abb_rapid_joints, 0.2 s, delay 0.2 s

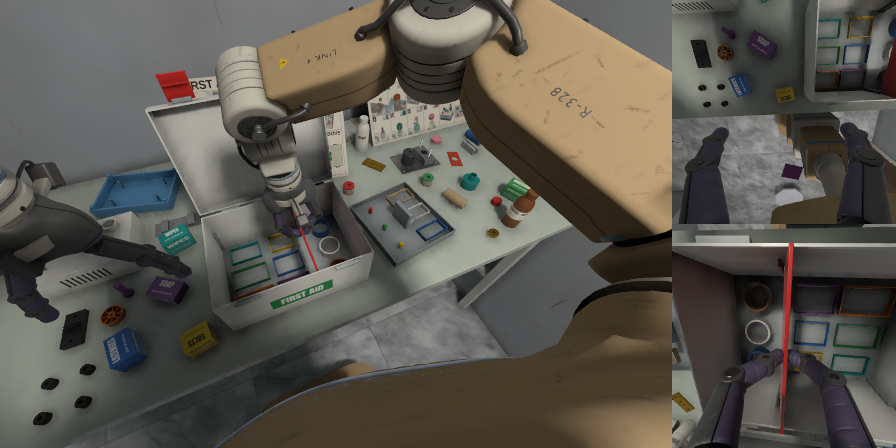R joints 107 -7 -118 74 -71 23 80, 414 -85 121, -1 -10 -100, 0 100 -10, 0, tips 0 -7 145, 0 7 146. L joints 133 23 -108 121 -69 33 -82, 311 172 260, 0 0 -100, 0 -100 0, 126, tips 0 75 146, 0 -74 147. Torso joints 556. Base. Camera 88 -27 567, 56 -23 -79, -38 -92 0
T_ROB_R: MoveAbsJ [106.9,-6.6,-118.1,74.2,-71.1,23.0,79.9], vmax, fine, tool0;
T_ROB_R: g_MoveTo 0.0;
T_ROB_R: Set_thumb [0.0,-6.6,145.1];
T_ROB_R: Set_index [0.0,7.2,145.6];
T_ROB_L: MoveAbsJ [132.9,22.7,-107.8,121.0,-69.1,32.9,-81.7], vmax, fine, tool0;
T_ROB_L: g_MoveTo 126.1;
T_ROB_L: Set_thumb [0.0,74.6,146.0];
T_ROB_L: Set_index [0.0,-74.1,146.5];
Set_torso [555.7];
Set_base [0.0,0.0,0.0];

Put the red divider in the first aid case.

T_ROB_R: MoveAbsJ [106.0,-1.1,-115.1,78.9,-67.8,20.5,80.7], vmax, fine, tool0;
T_ROB_R: Set_thumb [0.0,15.3,132.4];
T_ROB_R: Set_index [0.0,-27.3,122.7];
T_ROB_L: MoveAbsJ [133.0,22.8,-107.7,121.3,-69.1,32.9,-81.5], vmax, fine, tool0;
Set_base [0.2,-0.1,0.0];
